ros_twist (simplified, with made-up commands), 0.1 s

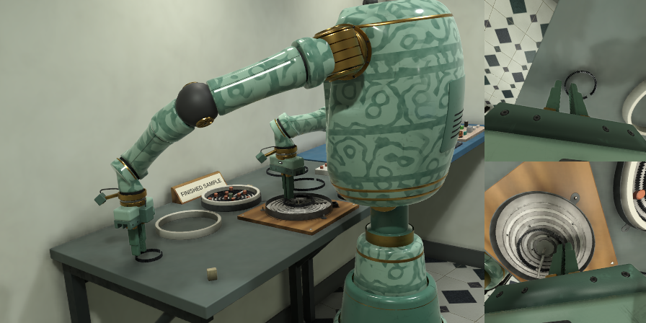R 331 -74 52, -1 -2 -100, 92 -39 0, 3. L 517 412 38, 1 0 -100, 15 -99 0, 16. Base. Camera -381 1354 551, 51 -83 -23, -86 -51 -7

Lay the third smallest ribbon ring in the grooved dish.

right_twist: {linear: {x: 0.005, y: 0.008, z: -0.042}, angular: {x: 0.00, y: 0.00, z: 0.00}}
right_gripper: {position: 0.004}
left_twist: {linear: {x: 0.000, y: 0.000, z: 0.000}, angular: {x: 0.00, y: 0.00, z: 0.00}}
left_gripper: {position: 0.016}
cmd_vel: {linear: {x: 0.000, y: 0.000}, angular: {z: 0.00}}
